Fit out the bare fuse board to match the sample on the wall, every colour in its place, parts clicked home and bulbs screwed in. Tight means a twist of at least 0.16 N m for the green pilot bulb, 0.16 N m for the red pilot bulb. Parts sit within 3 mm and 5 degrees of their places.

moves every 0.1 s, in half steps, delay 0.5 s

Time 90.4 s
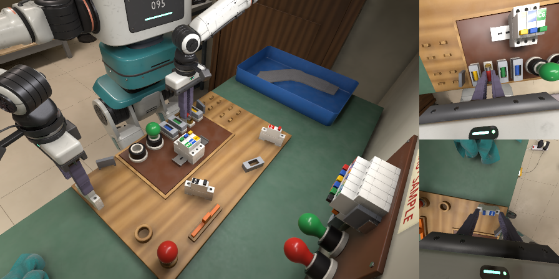C547 R434627325500600500420500559057e363566349 L492640405500600500437500422012e546539445

L500510500
L500520500
L500524500
L500526500
L500526500
R502504498 L502524500
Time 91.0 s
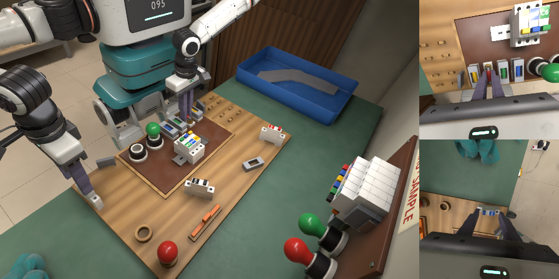C547 R434627325500600500420500559057e363566349 L492642405500600500437500422012e546540444

R504520497 L502516502
R504536497 L500508502
R502544498 L500502500
R500540498 L500498500
R500524500
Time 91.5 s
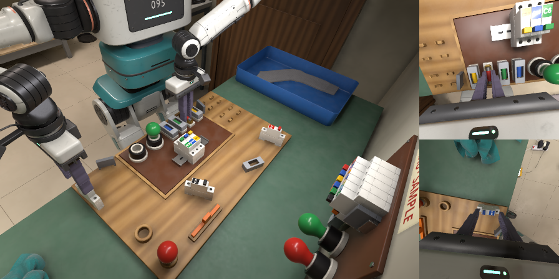C547 R434627326500600500420500559057e363566349 L492643405500600500437500422012e545541444

R500508500 L500496500
hold
hold
L500500500
hold
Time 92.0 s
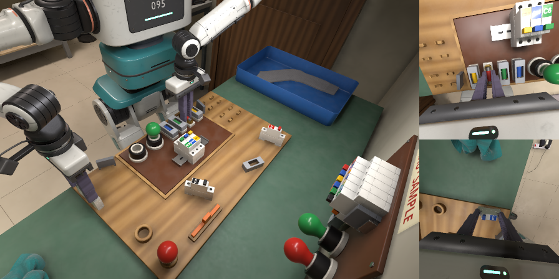C547 R435637325500600500420500559057e363567349 L492643405500600500437500422012e546541444

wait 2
R500500500500500500460 L500500500500500500510
R500500500500500500460 L500500500500500500509
R500500500500500500460
hold
R500500500500500500490
R500500500500500500490
R500494500500500500490 L500494500
R502478502500498500500 L500476500
R510464508500488500500 L502458500
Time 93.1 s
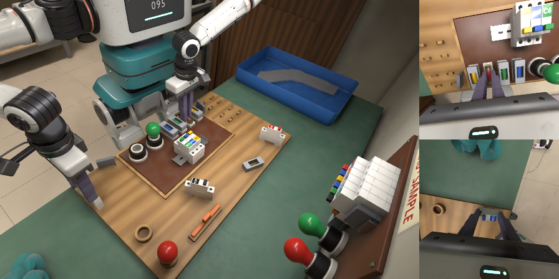C547 R434637325500600500420500559044e363567349 L492643405500600500437500422020e546541444

R528454522500466500500 L506448501500496500500
R546456533500446500500 L520448497500486500536
R556466539500434500500 L547454488500468500500
R556476543500428500500 L572466481502450500500
R558480543500426500500 L588478479502438500500
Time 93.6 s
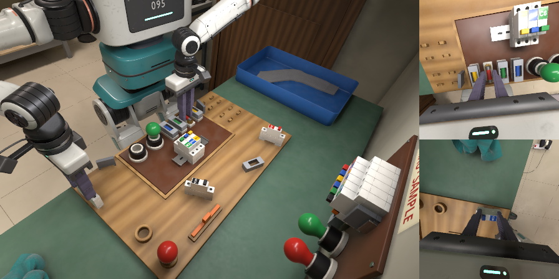C547 R435633326500600500417500556044e363567348 L492638405500600500437500422021e546538446

R558482543500428500500 L596486477500432500500
R558482543500428500500 L597488477500432500500
R558482543500428500500e561490477 L597490477500432500500
R558482543502428500500e561488479 L597490475500432498500
R558482543502428500500e568490482 L597490475500432498500
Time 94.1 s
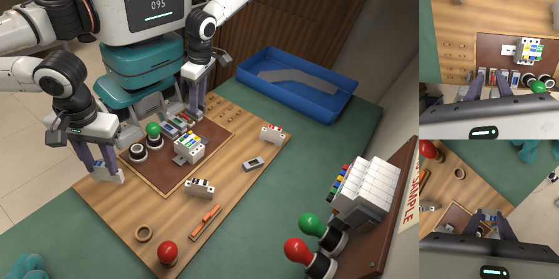C547 R449624336500600500400500498044e375566341 L506628401500600500468500405057e551533455

R556484543500428500500e566494484 L597490475500432498500
R558482543500428498500e567492488 L597490477500432498500
R559480545502428498500 L596490477500432498500
R558482543502428500500 L594496478500434500500
R558482543500428500500 L591504476498438498500
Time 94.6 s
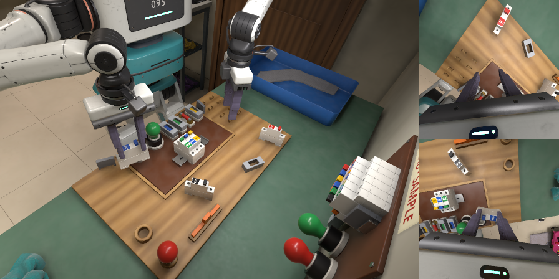C547 R465619348499600500424500435044e393564335 L533625395500600500532500405057e556534462

R558482543500428500500 L576514481500446498500
R558482543500428498500 L549524488500466498500
R558482543500428498500 L523524492500484498500
R556482543500428500500e566472515 L508514497
R556486543500428500500e562462520
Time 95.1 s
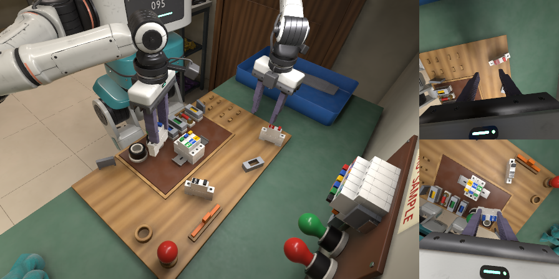C547 R481614360499600500482500402044e413562333 L559623389499600500582501443057e557537462

R556492543500428500500
R551508538502436500500
R537532526502454498500
R523556516500472498500
R510576508
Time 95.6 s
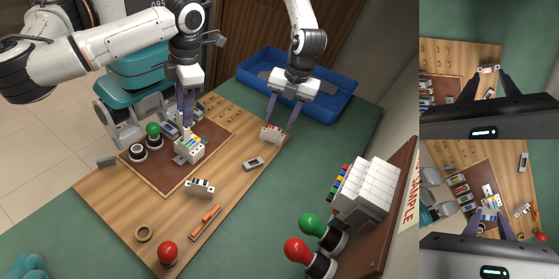C547 R497610372499600500549500413044e432557337 L566627387500600500590500457057e557541459

R502580502500496500500
R500566498
R498542500
R498518500
hold
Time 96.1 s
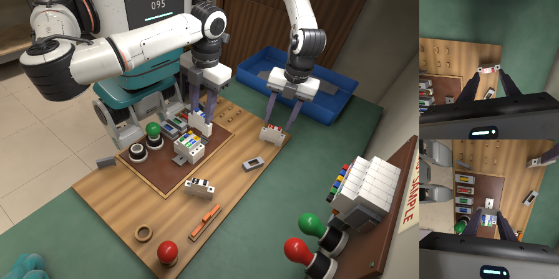C547 R505621379500600500577500437044e442562340 L566627387500600500590500457057e557541459

R500498500
hold
hold
R497502496
R495504493
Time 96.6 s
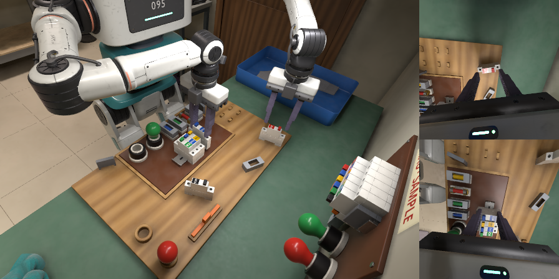C547 R505631379500600500578500437044e441567339 L566627387500600500590500457057e557541459

R492504491
R492506491
R495510495
R498516498
R500520500
R502522500
R502524500
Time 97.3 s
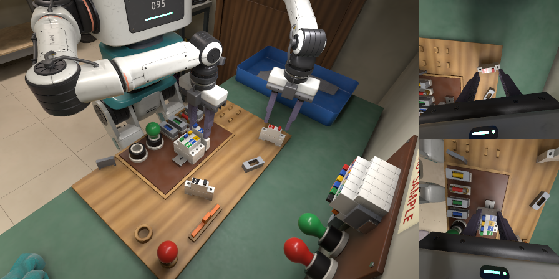C547 R504632377500600500578500437044e439568339 L566627387500600500590500457057e557541459

R500532500
R500532500
R500530502 L502506500
R500520502 L502520500
R500510502 L502536498
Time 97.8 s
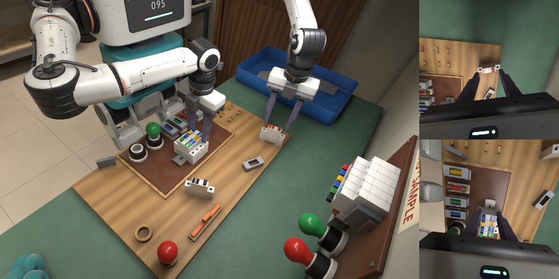C547 R504635377500600499578500437044e439569339 L566627387501600500590500457057e557541459

R500504502 L502544498
R502498502 L502540500
L500526500498498500500
R502496502
hold
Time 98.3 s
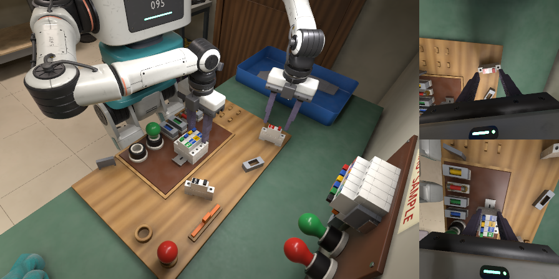C547 R504635376500600500578500437044e439569339 L566630387500600500590500457057e558543459

hold
R500500500500500500500
hold
hold
hold
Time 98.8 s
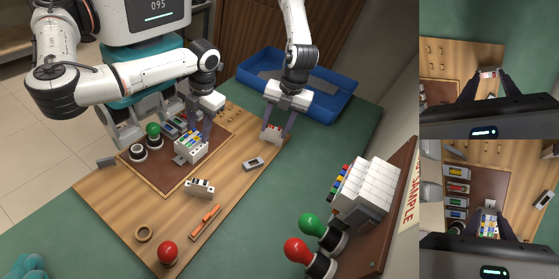C547 R504635376500600500578500437044e439569339 L566637387500600500591500458057e558545458

R500500500500500500510 L500500500500500500460
R500500500500500500509 L500500500500500500460
L500500500500500500460
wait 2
L500500500500500500490
R500494500 L500494500500502500490
R500476500 L498478500500504500490
R500458500502502500500 L492466499500514500500
R499450496500506500500 L479462498500534500500
R493452481500518500504 L467468498500554500500
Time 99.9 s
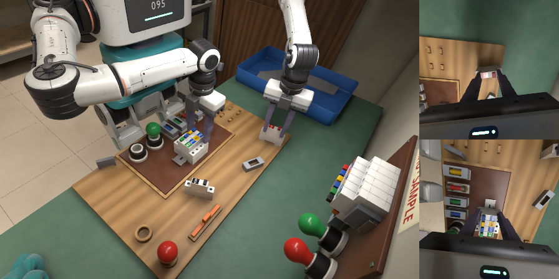C547 R504635376500600500578500437053e439569339 L566637387500600500591500458044e558545458

R485462460500538500500 L461480497502566500500
R478476441500556500500 L457488495502572500500
R476488431500566500500 L455494496500574502500
R476496429500570500500 L457496497500574502500
R476500433500570500500 L457498497500572500500
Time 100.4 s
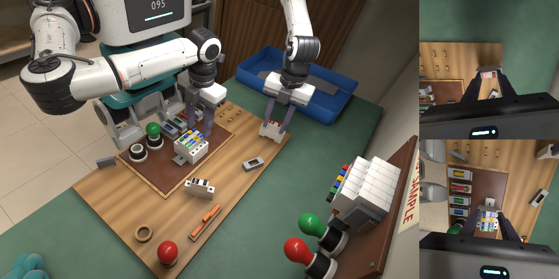C547 R503626376500600500575500434053e438565338 L563630387500600499581499442044e558542459

R479500437500570500500 L455498496500572500500
R483500440500570500500 L455496496500574500500
R488500443498568500500 L457496497500574500500
R491502449498568502500 L457498497500574500500
R496502454500570500500 L457498497500574502500
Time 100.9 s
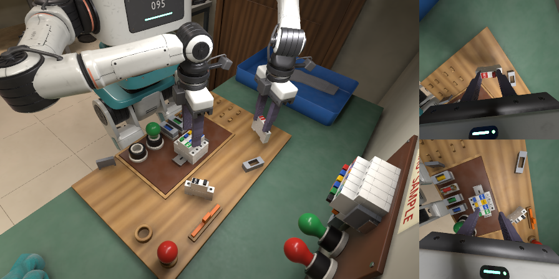C547 R498621359500600500528500404057e426563335 L551628386500600500526500403044e557542458

R501500459500570500500 L457496495500574502500e492500487
R504500465498570500500 L457496495500574500500
R510500474498568500500e511490502 L457496495500574500500
R517500481500568500500 L455496498500572500500
R524498486500570500500 L457496497500572500500
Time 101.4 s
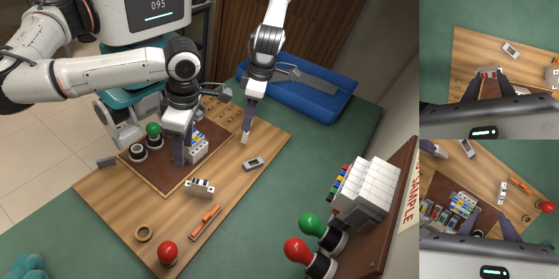C547 R494621344500600500463500407057e420564334 L539627385500600500458500409044e556543456

R527500493500570500500 L457496495500574500500e491498485
R530502497498570500500 L455498496500574502500
R530506497498568500500 L457498497500574502500
R530514497500566498500 L457498497500574500500
R526520498500556498500 L457500497500572500500
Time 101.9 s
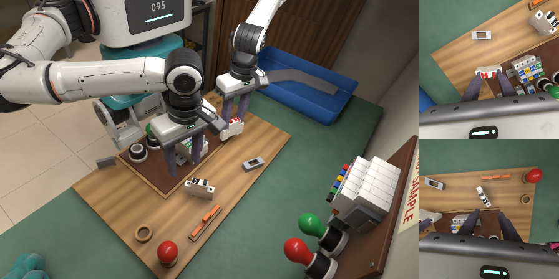C547 R497621336500600501414500449057e423562334 L527626384500600500409500458044e554544452

R516528497500538500500 L457508497500570500500
R508528501500520500500 L463516496500562500500
R504516499500508500500 L475526496500542500500
L486526498500522502500
L496516501
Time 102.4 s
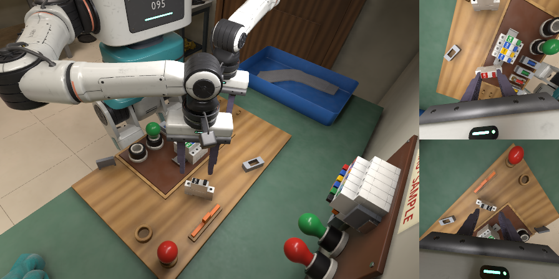C547 R505623335500600500401500510057e430563336 L515625383500600500403500526044e551546447

L500504500498502500500
hold
hold
L497502496
L495504493
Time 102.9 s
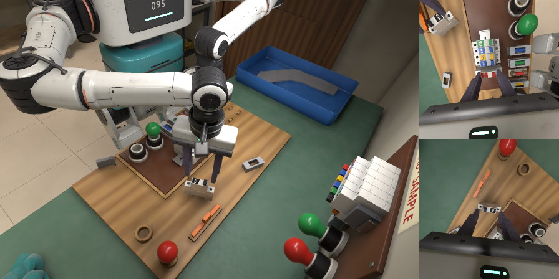C547 R506628335500600500403500524057e432564336 L508631382500600500422499563044e549550444

L495504493
L495504493
L495510495
L498516498
L500520500
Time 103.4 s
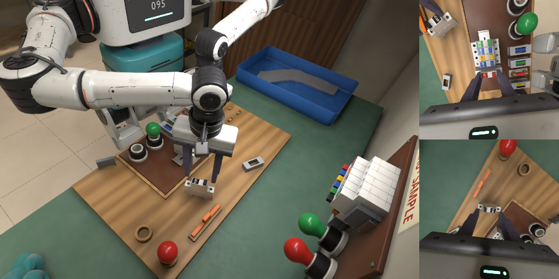C547 R506627335500600500403500524057e432564336 L507631382500600500422500563044e548550443

L500522500
L500522500
L500532500
hold
R500504498
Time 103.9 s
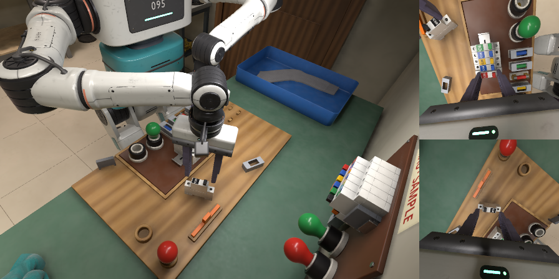C547 R506627335500600500403500524057e432564336 L506634380500600500422500563044e548552442

R500520498 L500520502
R502536498 L500510502
R502544498 L500504502
R500542500 L500498502
R500526500 L500496502
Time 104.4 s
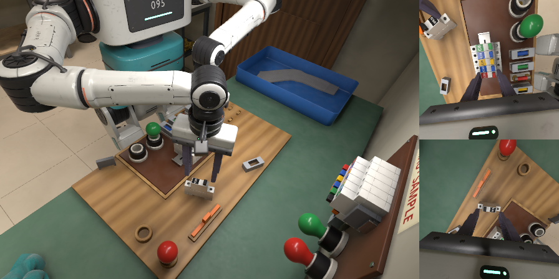C547 R506627335500600500403500524057e431564336 L506635380500600500422500563044e547553441

hold
hold
hold
hold
hold
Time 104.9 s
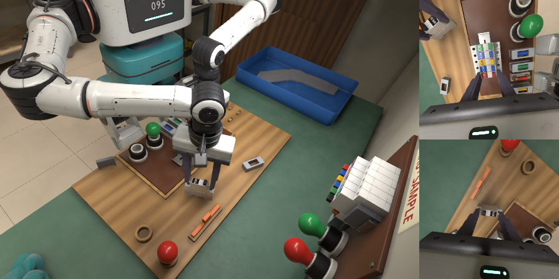C547 R506637335500600500403499524057e431569336 L506635380500600500422500563044e548553442

L500500500
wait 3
R500500500500500500460 L500500500500500500510
R500500500500500500460 L500500500500500500509
R500500500500500500460
R500500500500500500460
R500500500500500500490
R500500500500500500490
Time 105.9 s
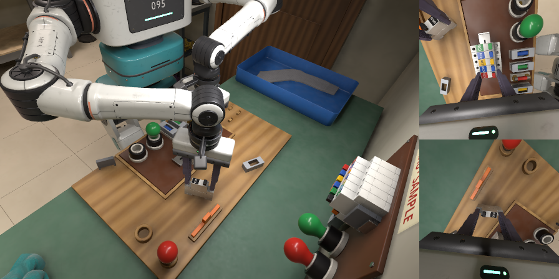C547 R506637335500600500403500524057e431569336 L506635380500600500422500563044e548553442

R500494500500500500490 L500492500
R500480500 L500476502
R498460502500492498500 L501462504
R493440509498474500500 L502456512502502500500
R490436514500456500500 L501462528502506500507
R487450520500442500500 L500480557500510500500
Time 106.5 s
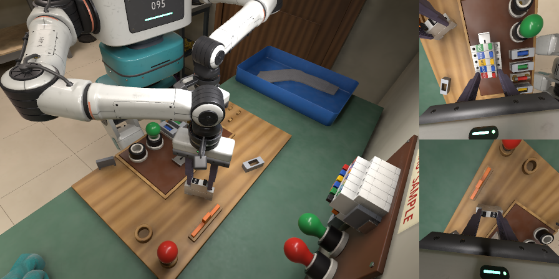C547 R506637335500600500403500524044e431568336 L506635380500600500422500563053e548552442

R485468521500434500500 L500496583500514500500
R486478523500430502500 L501508597500516500500
R485484521500428502500 L501516599500516500500
R483486521500428500500 L501522601502516500500
R483488521500430500500 L501526599502516500500
